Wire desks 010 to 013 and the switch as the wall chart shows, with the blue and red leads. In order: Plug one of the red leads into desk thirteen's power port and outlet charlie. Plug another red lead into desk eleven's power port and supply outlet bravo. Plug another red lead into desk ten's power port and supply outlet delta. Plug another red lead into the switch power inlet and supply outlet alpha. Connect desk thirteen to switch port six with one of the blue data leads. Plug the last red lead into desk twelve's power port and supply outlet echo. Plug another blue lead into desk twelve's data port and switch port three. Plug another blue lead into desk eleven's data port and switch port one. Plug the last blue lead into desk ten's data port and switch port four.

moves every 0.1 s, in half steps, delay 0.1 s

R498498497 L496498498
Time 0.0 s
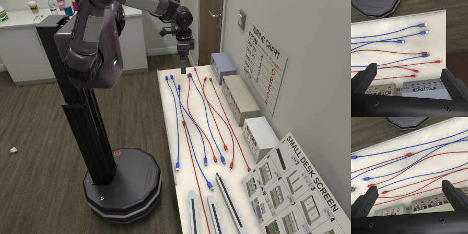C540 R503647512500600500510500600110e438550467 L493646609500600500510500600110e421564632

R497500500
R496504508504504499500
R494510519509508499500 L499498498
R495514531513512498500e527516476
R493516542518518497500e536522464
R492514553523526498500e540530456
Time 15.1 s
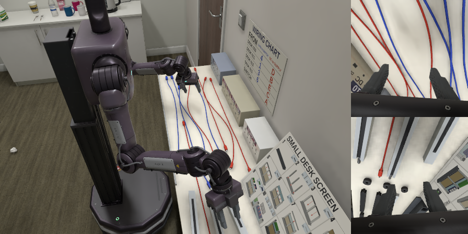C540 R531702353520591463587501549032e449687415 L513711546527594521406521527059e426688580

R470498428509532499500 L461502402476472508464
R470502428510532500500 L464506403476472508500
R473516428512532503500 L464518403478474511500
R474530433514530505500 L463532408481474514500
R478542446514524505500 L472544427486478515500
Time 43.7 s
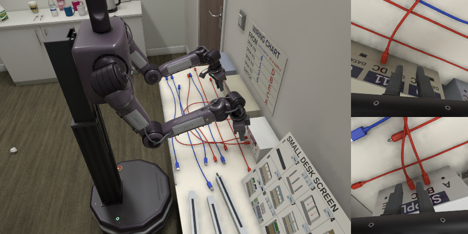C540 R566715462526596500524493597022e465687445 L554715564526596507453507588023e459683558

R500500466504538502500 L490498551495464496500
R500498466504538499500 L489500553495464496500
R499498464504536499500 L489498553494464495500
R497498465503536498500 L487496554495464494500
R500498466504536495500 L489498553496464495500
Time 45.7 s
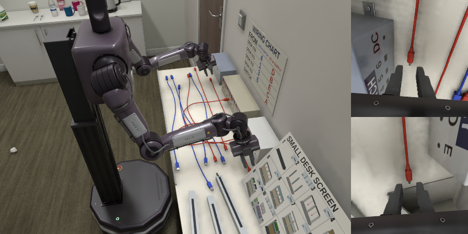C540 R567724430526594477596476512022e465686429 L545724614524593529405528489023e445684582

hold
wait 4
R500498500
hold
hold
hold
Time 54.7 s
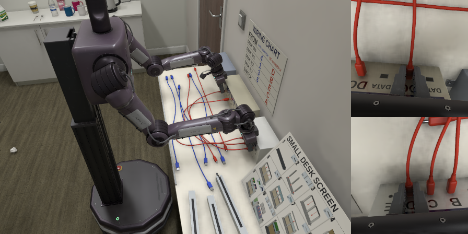C540 R573725455523597503488500599011e471684445 L559726569526597503488500599012e462679571

hold
R497498502500500503511 L500500500500500500511
hold
hold
hold
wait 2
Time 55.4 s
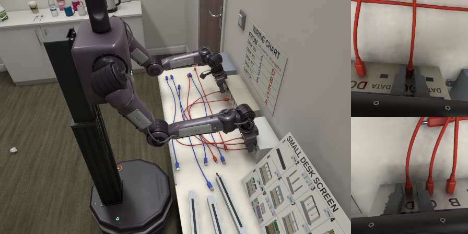C540 R573725456522597502488500599022e471684445 L559726569526597503488500599012e462679571

hold
L497496500
R496496498 L496494498
R492488499 L492486496
R486476498 L486476498
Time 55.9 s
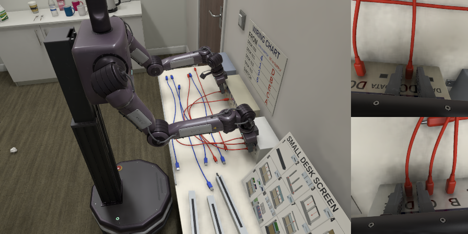C540 R573725456522598502488500599022e471684445 L559725569526597503488500599023e462679571

R476460498500500497500 L479460498500498500500
R469452498500504497500 L472448503500496500500
R472464506500512497500 L470460520500488500500
R479482512502520496500 L474480536500478500500
R481494518502528496500 L477492554500470500500
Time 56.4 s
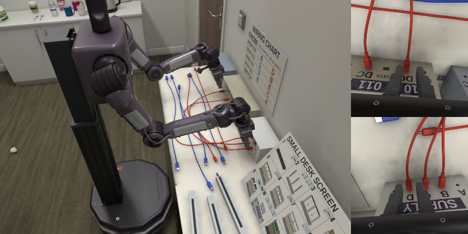C540 R567716456524597502493500600022e467686446 L554716571526596504483500599023e462681561

R482498523500534497500 L476496562500466500500
R480500524500536497500 L474498566500464500500
R479500522502536499500 L473498564502462499500
R479498522501536502500 L474498563502462499500
R481498521501536504500 L474498563500464500500
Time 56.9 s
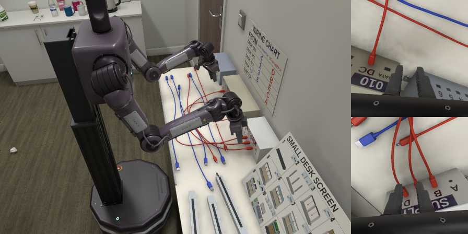C540 R562715463526596494528499596022e464687440 L547715589523596514449500586023e456684565

R479500522501536504500 L475498565500464500500
R480500524500536503500e516492501 L475498565500464500500
R480498524500536503500 L473498564500462500500
R479498522500536500500 L474498563500462500500
R481498521500536500500 L474498563498464501500
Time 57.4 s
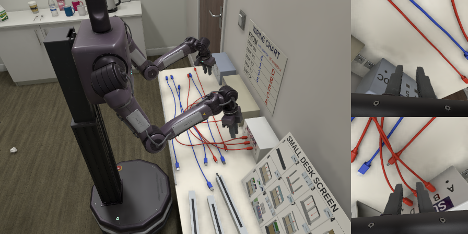C540 R557715469519597485559500581022e467686438 L540715608517596521422500563023e453683572

R481498521500536500500 L474498563500464500500
R481498521500536500500 L474498563500464500500
R479498522500536500500 L474498563500464500500
R479498522500536500500 L474496563502462499500
R479500522499536498500 L473496562502462499500
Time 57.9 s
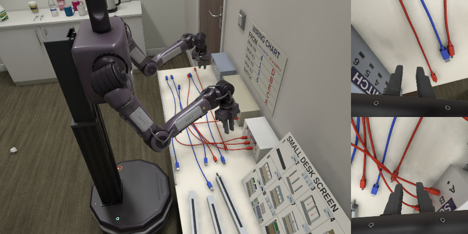C540 R551715476513597479584500555022e472684439 L533716626508597524405500531023e452682580

R481504521499534498500 L473502562500464500500
R480508520500534500500 L476506562500464500500
R481516521500534500500 L476514559501466502500
R482524520500532500500 L478522555501468502500
R485528513500524500500 L482526540502476499500
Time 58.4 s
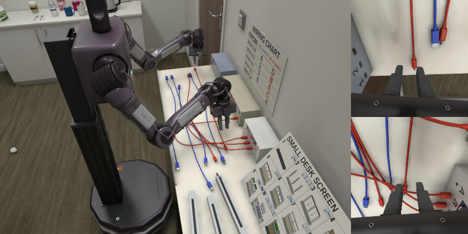C540 R546718482506597475597500524022e475682441 L527719644498597526400499497023e451677589

R490526507500514500500 L488526524502484499500
R494520502502506499500 L493518507
R497512500 L497508500
R499504498500500500500 L498502497
hold
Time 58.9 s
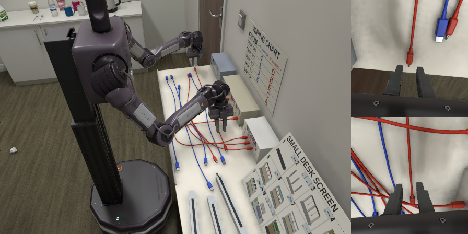C540 R545724484504597474599500514022e474683443 L525724648496596526401499487023e450677591

hold
hold
hold
R501500494 L499496496
hold
hold
